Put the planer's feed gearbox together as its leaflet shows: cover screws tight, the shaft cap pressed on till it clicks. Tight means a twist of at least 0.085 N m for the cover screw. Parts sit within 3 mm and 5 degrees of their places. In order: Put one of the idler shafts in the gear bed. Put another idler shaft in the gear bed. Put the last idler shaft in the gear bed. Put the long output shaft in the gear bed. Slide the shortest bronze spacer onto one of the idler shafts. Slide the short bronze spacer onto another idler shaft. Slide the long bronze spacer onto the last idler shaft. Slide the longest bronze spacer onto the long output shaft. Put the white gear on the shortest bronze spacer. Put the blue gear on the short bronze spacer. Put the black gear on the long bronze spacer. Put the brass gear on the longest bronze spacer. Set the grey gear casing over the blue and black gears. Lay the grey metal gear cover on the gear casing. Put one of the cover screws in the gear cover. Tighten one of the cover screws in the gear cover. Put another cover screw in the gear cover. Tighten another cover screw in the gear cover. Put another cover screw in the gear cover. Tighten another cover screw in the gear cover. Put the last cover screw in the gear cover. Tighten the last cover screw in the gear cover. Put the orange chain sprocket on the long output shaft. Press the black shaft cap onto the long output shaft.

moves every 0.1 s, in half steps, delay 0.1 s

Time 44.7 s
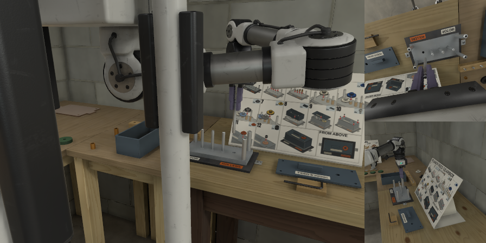C518 R543563462500600500409500542009e563517374

R502536499
R500516500
R500506500
R500502500
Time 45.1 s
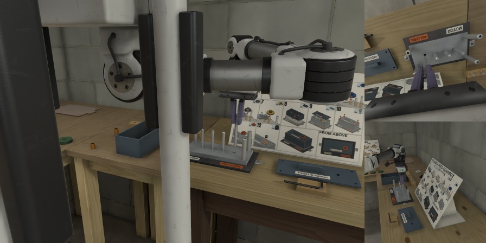C518 R544572461500600500409500542009e562522373

hold
hold
hold
R499500498
R499504498
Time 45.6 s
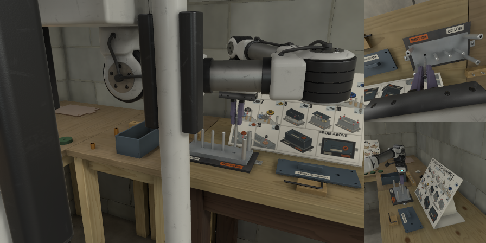C518 R544573461500600500409500542009e562522373

R498508497
R498508497
R498508497
R498510497
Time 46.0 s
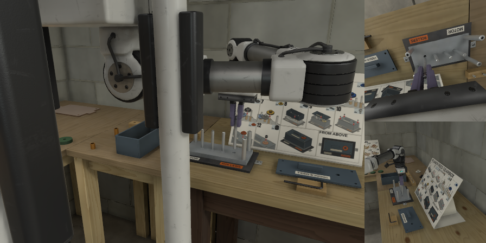C518 R543574460500600500409500542009e562523372

R498510497
R498510497
R498510497
R499510498
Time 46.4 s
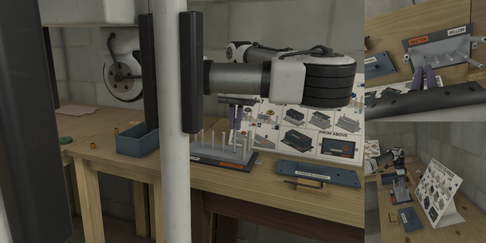C518 R543576460500600500409500542009e562524372

R502510499
R500510500
R500510500
R500510500
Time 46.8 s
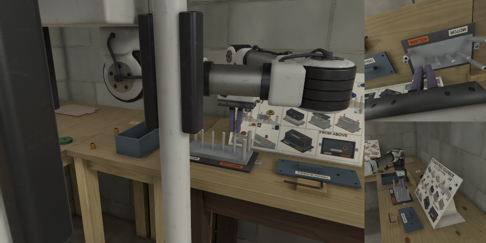C518 R543579460500600500409500542009e562525371

R500510500
R500508500
R500506500
hold
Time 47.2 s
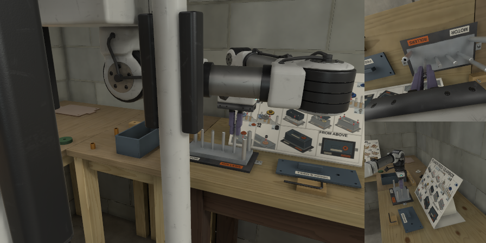C518 R543580460500600500409500542009e562526371

hold
R500500500
hold
hold
hold
R500500500500500500514
R500500500500500500508
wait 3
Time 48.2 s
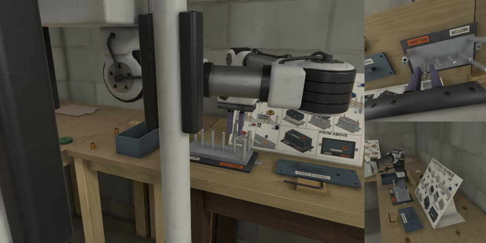C518 R543580460500600500409500542023e562526371

hold
hold
hold
R500490500
R500476500500500500516
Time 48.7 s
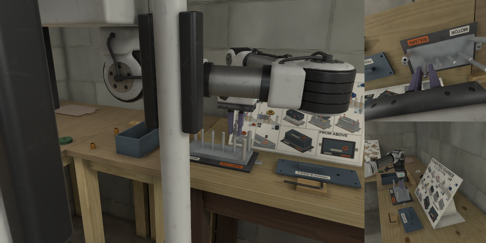C518 R543580460500600500409500542017e562526371

R500458500
R498450504
R492462520
R485484540
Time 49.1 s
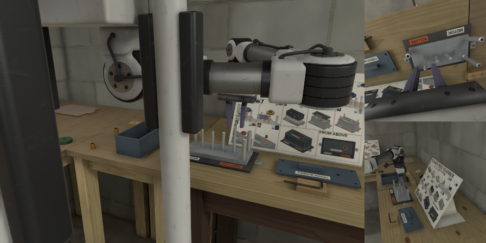C518 R543572460500600500409500542033e562523372

R476506566e518490573
R470522585
R466532593
R464536594
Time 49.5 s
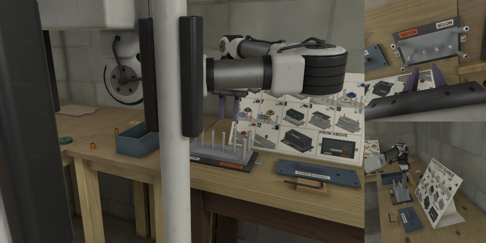C518 R538573473500600500409500542033e566521387

R463538596
R464540597
R464540597e487514603
R465540596
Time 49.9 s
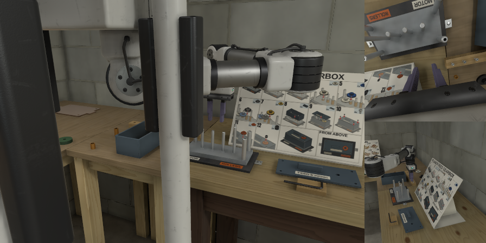C518 R530581494500600499409500542033e566525411

R465538596
R464540594
R468536589e465514584
R471532580
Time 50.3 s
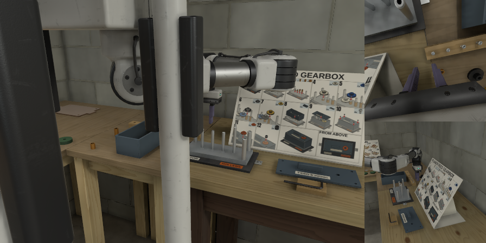C518 R523589515500600499409500542033e560529433

R479524557
R487518534502500499500
R497506517
hold
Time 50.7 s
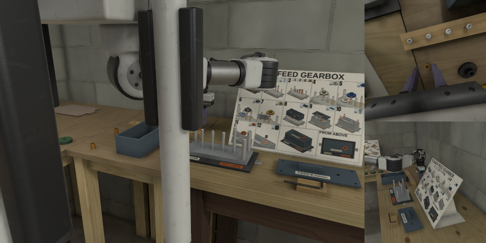C518 R518594527500600499409500542033e554531445

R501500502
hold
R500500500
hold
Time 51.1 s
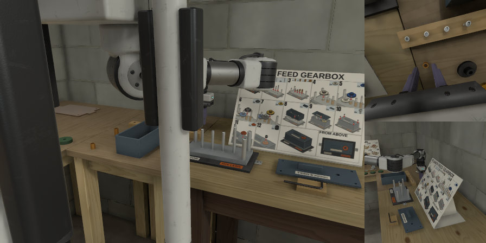C518 R518594528500600500409500542033e554531446

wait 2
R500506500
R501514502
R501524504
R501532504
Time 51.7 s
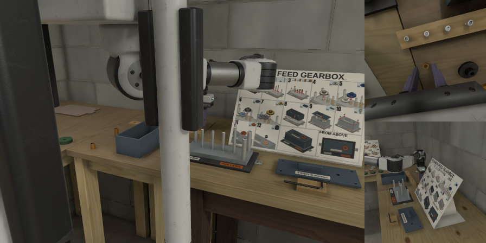C518 R518596528500600500409500542033e554532445

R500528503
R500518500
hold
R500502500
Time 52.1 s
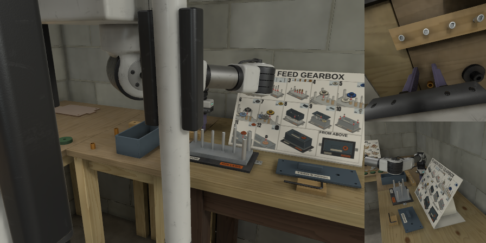C518 R518601529500600500409500542033e553535446

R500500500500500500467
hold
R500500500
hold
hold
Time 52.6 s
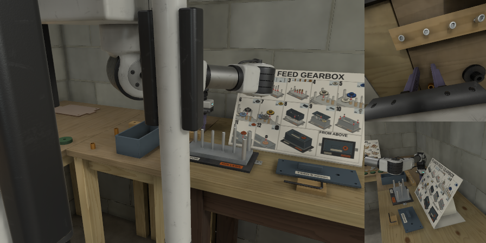C518 R518601529500600500409500542022e553535446

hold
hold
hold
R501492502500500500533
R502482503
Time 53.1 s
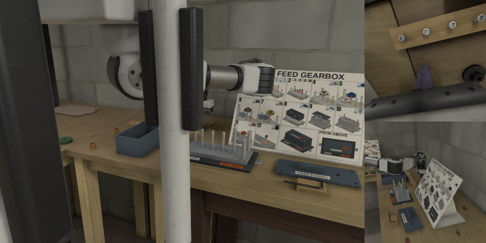C518 R518601529500600500409500542000e553535446

R506474515
R513472528
R520478542e486482525
R524486547e483484527
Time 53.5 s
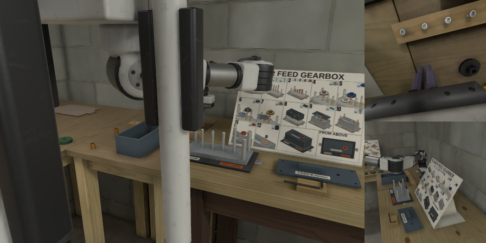C518 R519597532500600500409500542014e552533448

R517494537
R512496523502500499500
R507498510
R502500503
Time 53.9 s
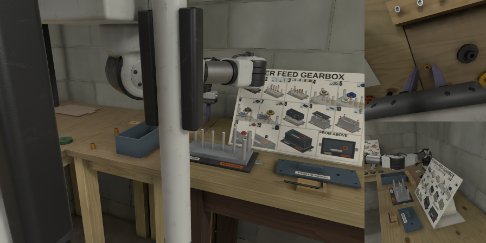C518 R523595540500600500409500542033e549531453

hold
hold
hold
R500506503
R499512506
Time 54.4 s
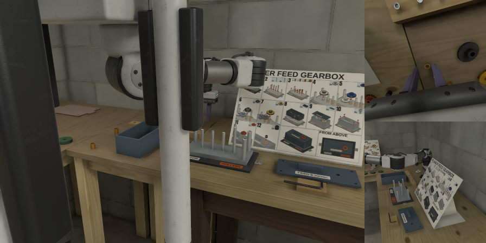C518 R523595540500600500409500542033e549531453

R497524510
R497530510
R499528506
R501518502
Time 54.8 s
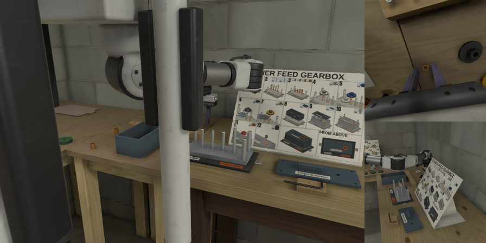C518 R523599542500600500409500542033e547534455

R500508500
hold
R500500500500500500467
hold
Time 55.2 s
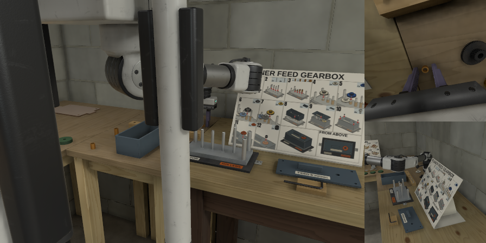C518 R523602542500600500409500542033e547535455

hold
hold
hold
hold
hold
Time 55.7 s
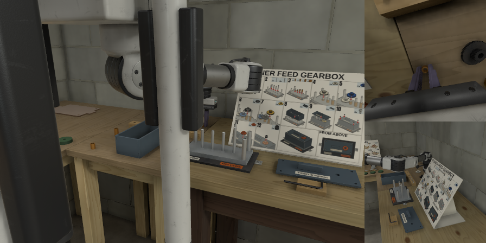C518 R523602542500600500409500542016e547535455

hold
R499490498
R499480491
R499468471e521478475
R497460448
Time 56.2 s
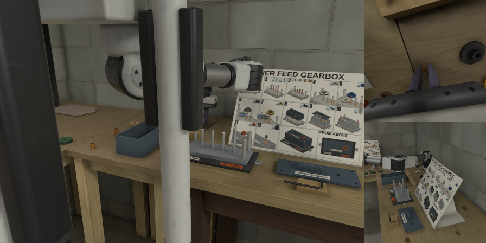C518 R523600541500600500409500542016e548534454

R496458426498500501500
R494460413
R494462406e541478426
R495462403
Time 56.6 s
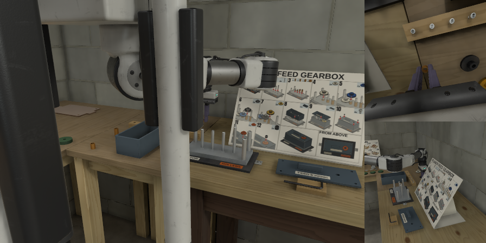C518 R522591527500600501409500542016e556530443

R495464403
R493466404
R493468404498500501500
R495468403
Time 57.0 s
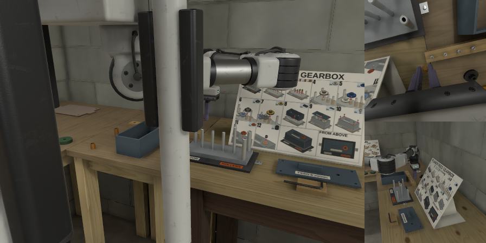C518 R521583506501600501409500542016e563527426

R495470403e517480417
R495472403e512478417
R493478411e509488423
R494486423e504498433
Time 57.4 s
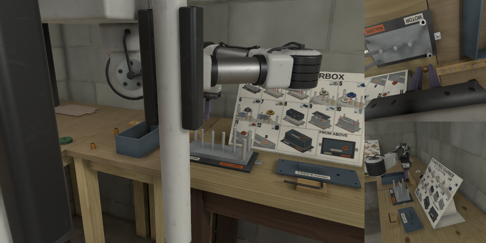C518 R519576486500600501409500542016e566523408

R496494446e501498450
R498502470498500501500e501500470
R501506487
hold
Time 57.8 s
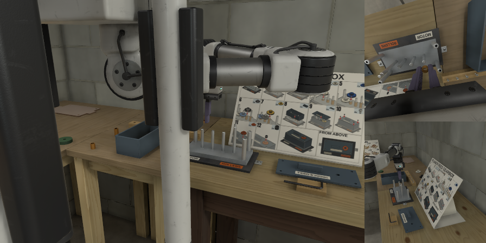C518 R519575473500600501409500542016e567523397

hold
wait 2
R499506498
R497514495
R495520493
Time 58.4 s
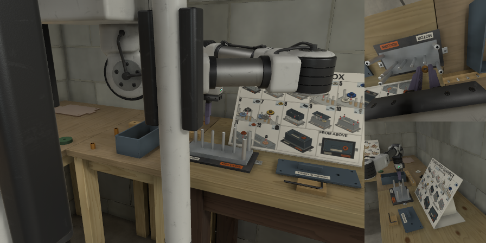C518 R519576473500600500409500542016e567524396

R498520494
R498518497
R500512500
R500506500
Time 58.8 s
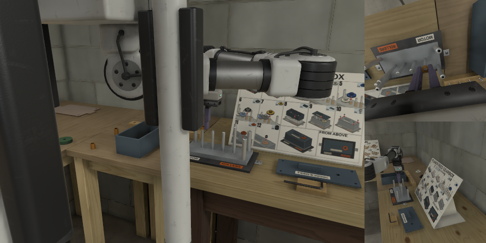C518 R518580472500600500409500542016e566526395

hold
hold
R500508500
R500518500
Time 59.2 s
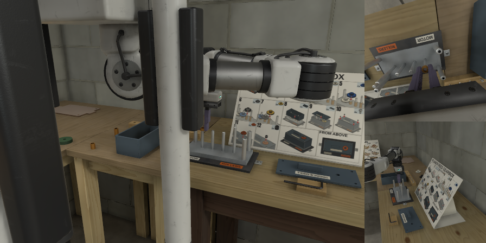C518 R518581472500600500409500542016e566526395

R500530500
R500538500
R500540500
R497540500
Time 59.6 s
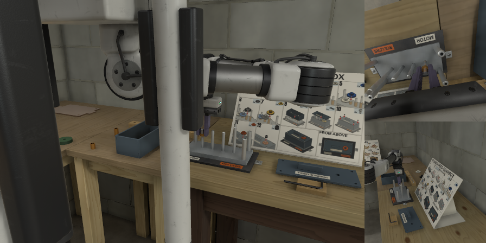C518 R518587472500600500409500542016e566530395

R500536500
R500530500e498510501
R500522500e500506497
R500512500e500504497
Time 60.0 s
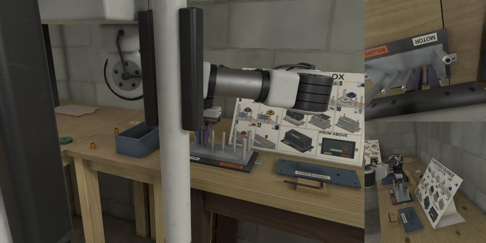C518 R518595472500600500409500542016e566533395

R500506500e500500500
R500502500
hold
hold
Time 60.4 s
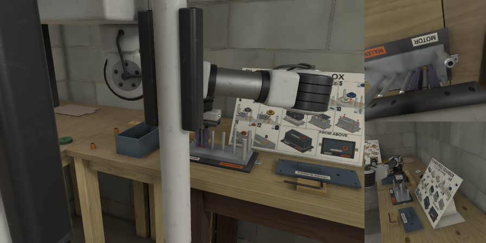C518 R518596472500600500409500542016e566533395

R500502500500500500514
R500502500500500500508
hold
hold
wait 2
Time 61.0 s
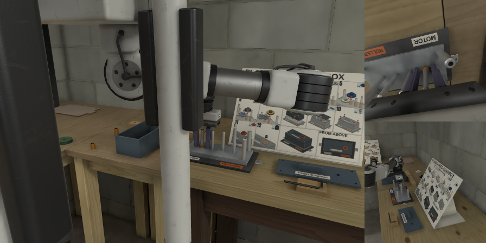C518 R518597472500600500409500542025e566534395

hold
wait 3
R500486500
R500468500
R500444500
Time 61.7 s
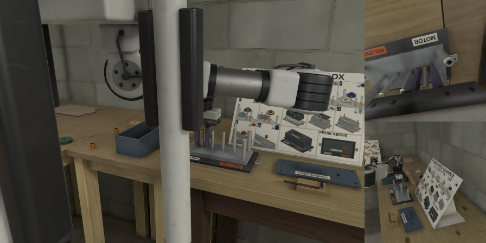C518 R518594472500600500409500542024e566533395

R500426500500500500509
R496418501
R484422502e503456515
R461444504
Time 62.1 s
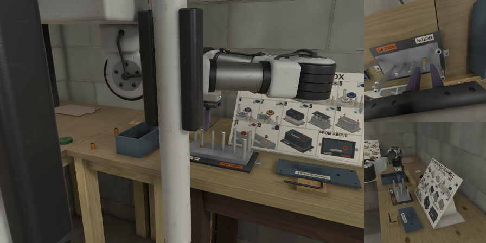C518 R517579472500600501409500542026e566527396

R435468505
R411492510
R395504511e488492604
R388510511e483490613
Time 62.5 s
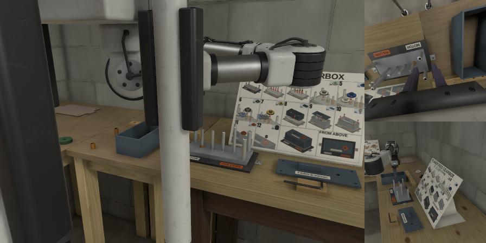C518 R502573474500600500409500542033e566521407

R389510510e468492621
R389510510e460498622
R389510510e450498622
R389510510498500501500e439496620
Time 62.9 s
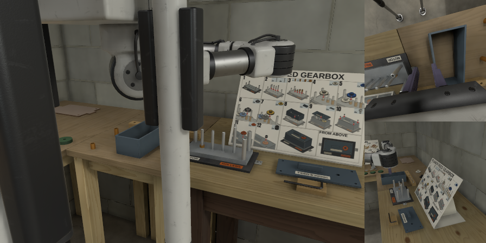C518 R477575476501600501409500542033e560520434

R388510511e425494618
R388512511
R391508512
R389510510
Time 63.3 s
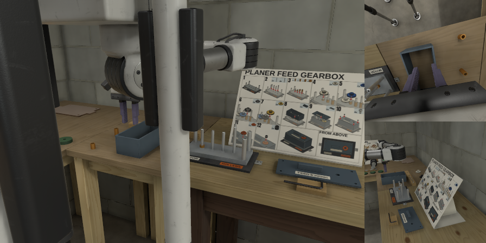C518 R453577479500600500409501542033e544519459

R391510512e402500580
R395514511
R402520511
R424538508
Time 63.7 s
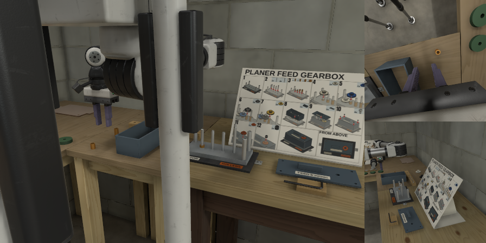C518 R430580481500600500409501542033e522519477

R449554504
R475550503
R492534503e492510503
R500518500e497504500
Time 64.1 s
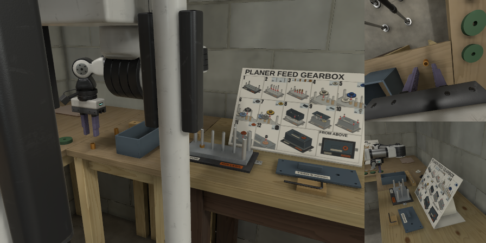C518 R420590482500600500409500542033e510525484

R500506500e497502500
hold
R500502500
hold
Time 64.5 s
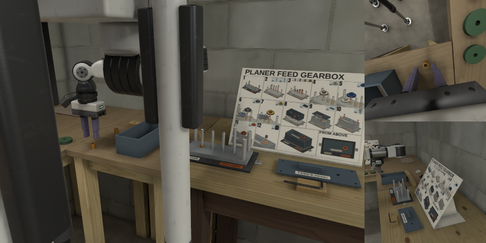C518 R420591482500600500409500542033e510525484

hold
R501508502
R501518502
R500530503
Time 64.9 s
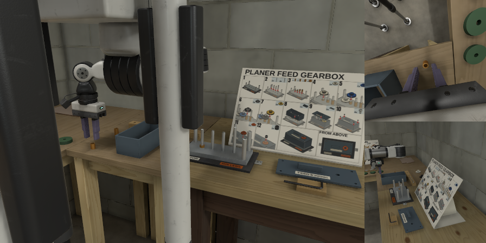C518 R420593482500600500409500542033e510526484

R500538503
R500534503
R500522500
R500510500
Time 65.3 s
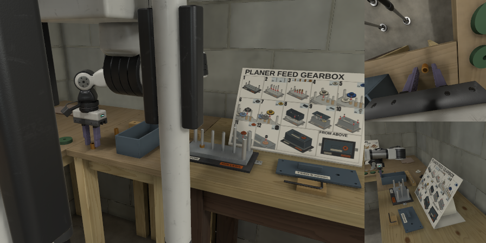C518 R420600483500600500409500542033e510530484

hold
R500500500
R500500500500500500467
hold
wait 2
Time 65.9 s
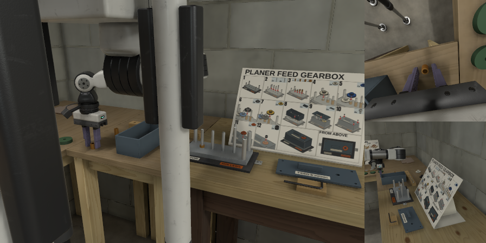C518 R420601483500600500409500542029e510531483

hold
hold
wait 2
R502488499
R502470499
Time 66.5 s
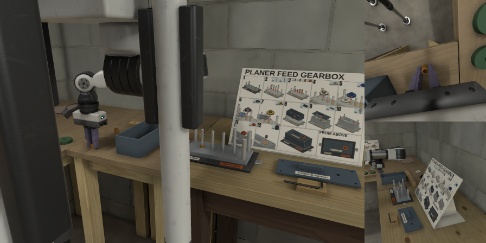C518 R420601483500600500409500542016e510531483

R512444499e515466497
R525426497e526454491
R548420495
R570426492
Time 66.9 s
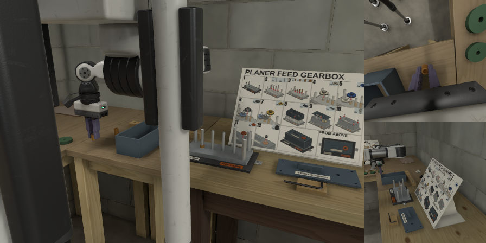C518 R422590482500600500409500542016e513524482

R589444490
R599462488e592480436
R606478486e597484423
R608488486
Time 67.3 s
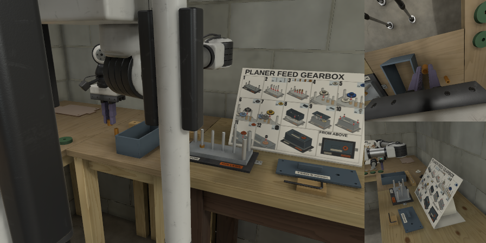C518 R441577480499600500409499542016e531519472

R609494488
R609496488
R608498486
R608498486e565502382
